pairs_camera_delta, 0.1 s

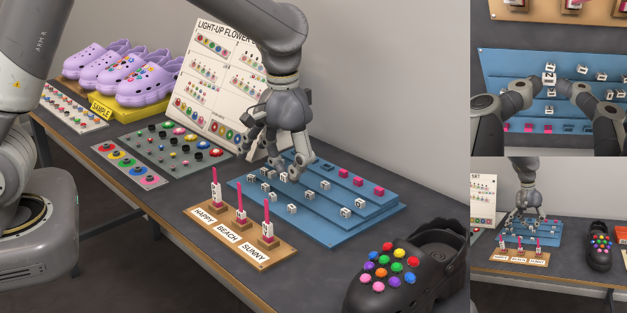R 103 25 1160, 8 88 46, -59 -33 74, 14, tips 0 -20 176, 30 111 167, 0 18 178, -30 117 164. Base. Camera 666, -7 -89 -45

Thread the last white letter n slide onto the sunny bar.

position x=-22 y=+7 z=-49 rotation rx=-0.3 ry=-0.1 rz=+0.5 grip=-14 thumb thumb_x=+0 thumb_y=+3 thumb_z=-1 index index_x=+0 index_y=+0 index_z=+0 middle middle_x=+0 middle_y=-6 middle_z=-2 ring ring_x=+0 ring_y=-1 ring_z=+1 | base forward=+0 left=+0 turn_left=+0.0
